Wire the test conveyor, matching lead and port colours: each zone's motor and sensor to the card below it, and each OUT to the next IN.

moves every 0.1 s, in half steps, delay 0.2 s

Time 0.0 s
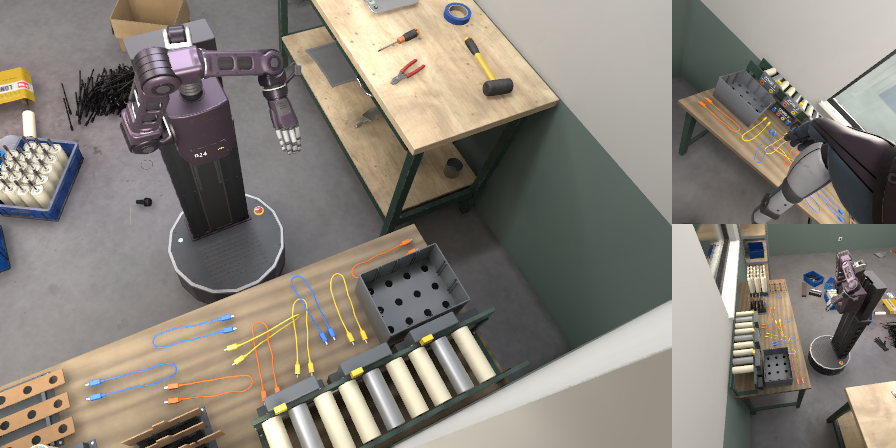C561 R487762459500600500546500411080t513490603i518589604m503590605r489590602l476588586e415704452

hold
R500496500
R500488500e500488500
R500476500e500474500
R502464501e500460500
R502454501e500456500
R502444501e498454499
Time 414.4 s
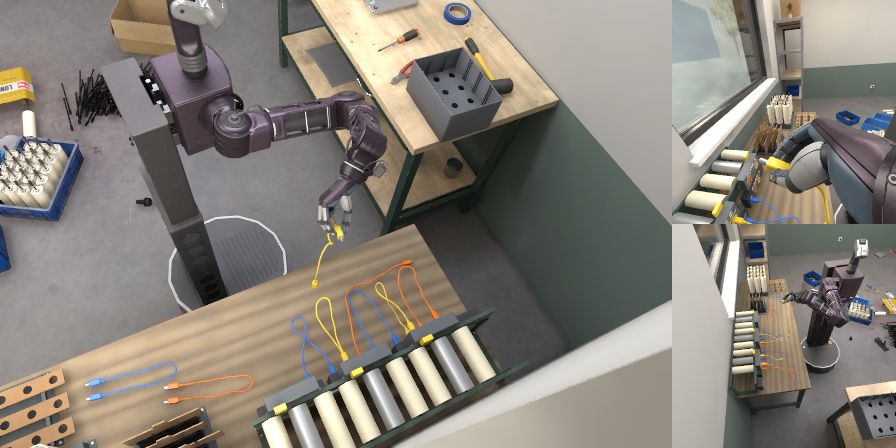C561 R519739376519571432404500473010t513528605i520551605m505550605r491536547l482535543e525745470

hold
hold
hold
hold
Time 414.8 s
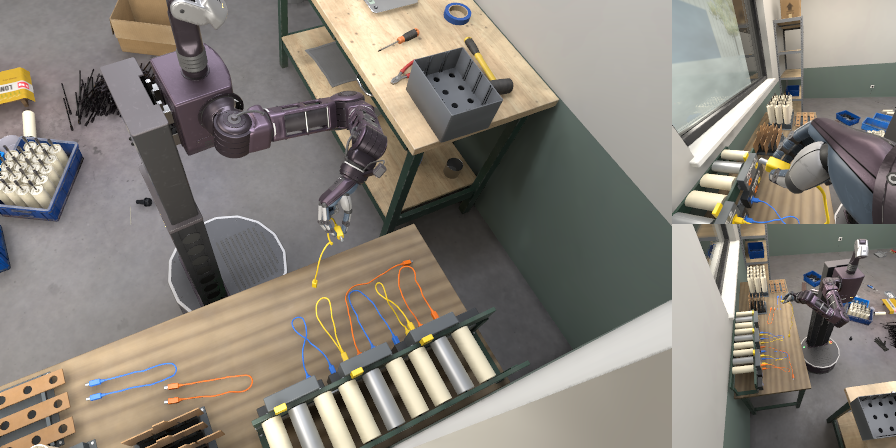C561 R519739376519571432404500473010t513528605i520551605m505550605r491536547l482535543e525745470

hold
R488500505
R476502509
R470508509
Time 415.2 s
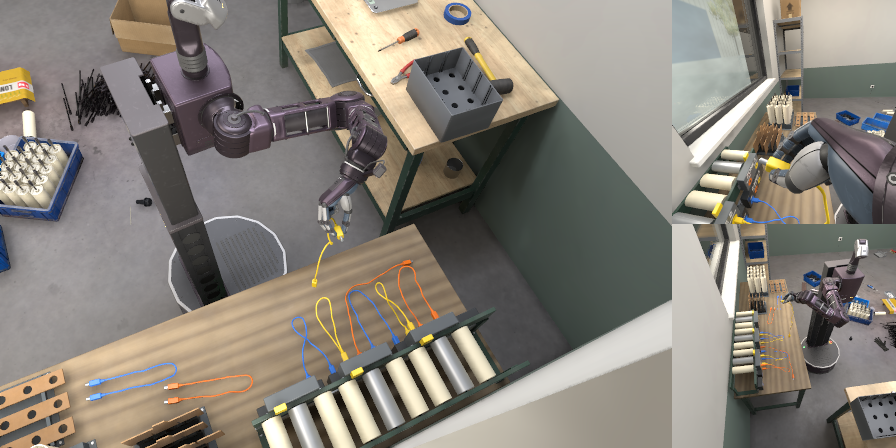C561 R519739376519571432404500473010t513528605i520551605m505550605r491536547l482535543e525745470

R468518507
R479532501
R493542496
R509536499
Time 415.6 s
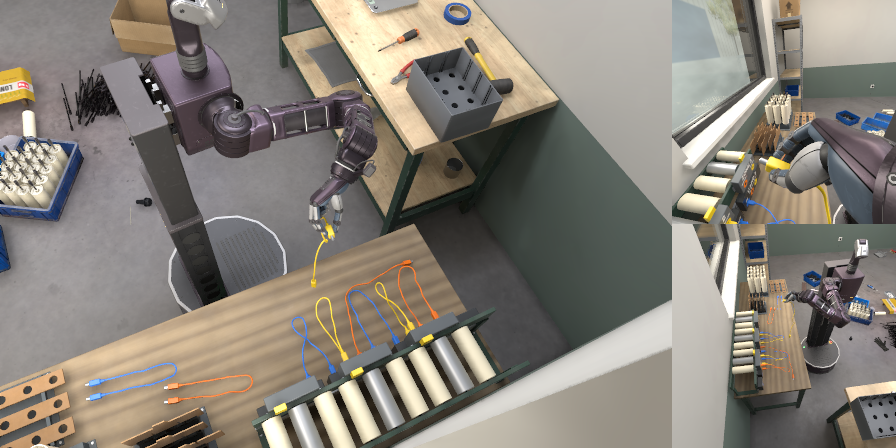C561 R513742377519571432404500473010t513528605i520551605m505550605r491536547l482535543e523746472

R516522503
R502518507
R481522506
R479532501
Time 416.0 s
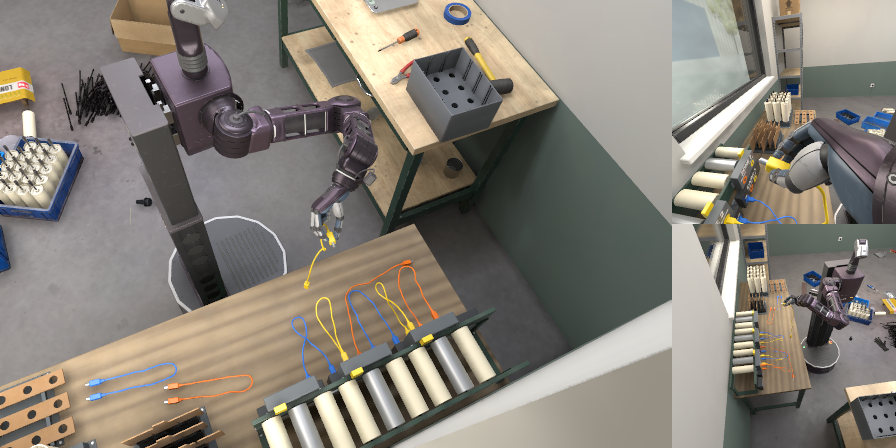C561 R515748377519571432404500473010t513528605i520551605m505550605r491536547l482535543e522752473

R493540496
R519534494
R533528494
R516546490
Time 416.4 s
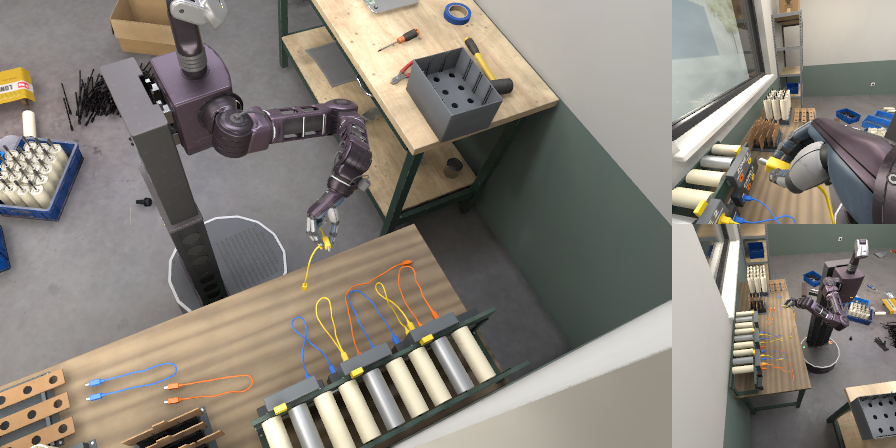C561 R513755377519571432404500473010t513528605i520551605m505550605r491536547l482535543e521756474

R480572483
R442572471
R418560461
R409554456
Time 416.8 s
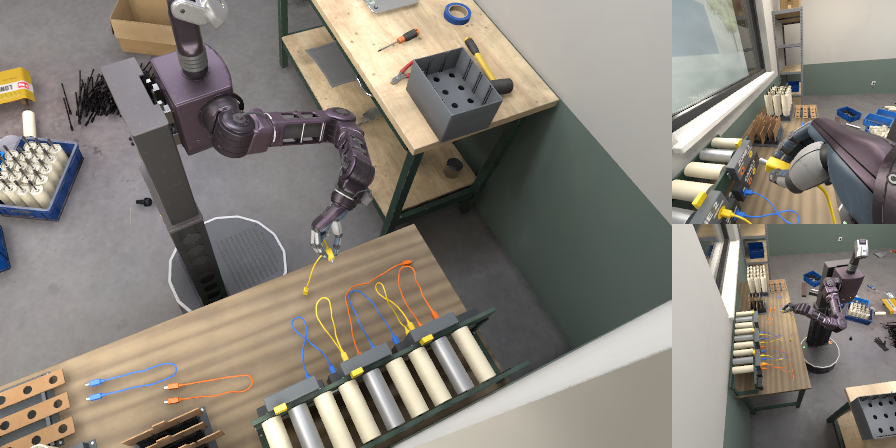C561 R514767374519571432404500473010t513528605i520551605m505550605r491536547l482535543e519763472

R411558456
R415564458e486552453
R419570459
R421572459
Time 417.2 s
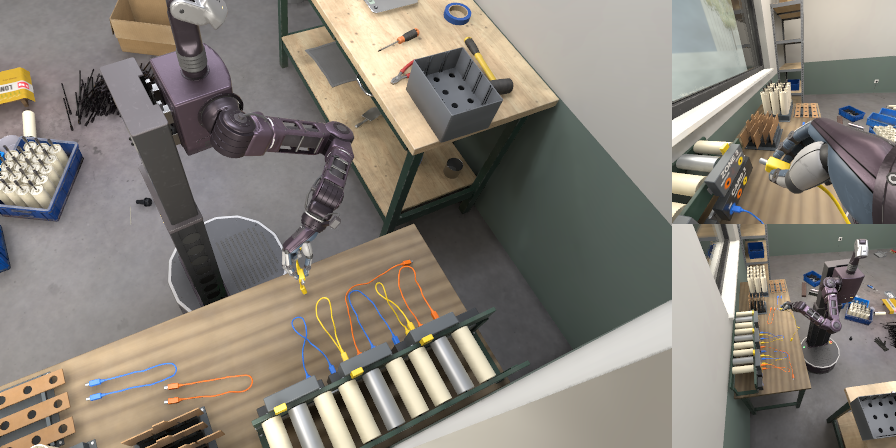C561 R497779365519571432404500473010t513528605i520551605m505550605r491536547l482535543e518772466

R422574462
R426576461
R433580459502500501500e450568454
R447586455504498501500t502521491i498490496m500492496
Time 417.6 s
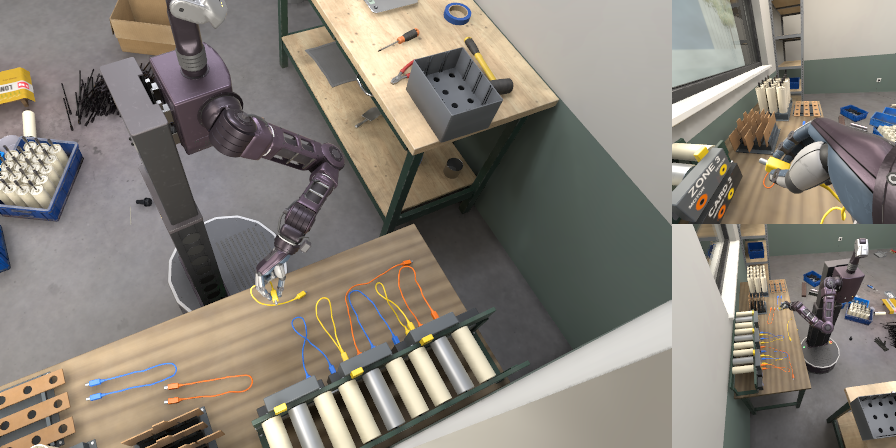C561 R481794356519571432404500473010t513528605i520551605m505550605r491536547l482535543e512785456

R461592452508496502500
R483596450512494502500
R502594448513492504500
R517596449513490504500
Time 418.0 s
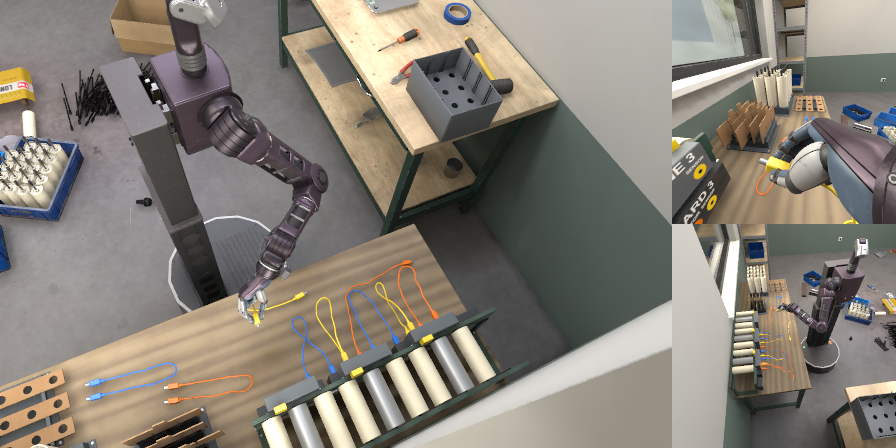C561 R471813346520573435404500471010t512528604i520551605m506551605r491536547l482535543e502797447

R523596449513490504500e465522451
R527594448515488505500e463520446
R526594447515488507500e470514438
R526592447515490507500e481506431
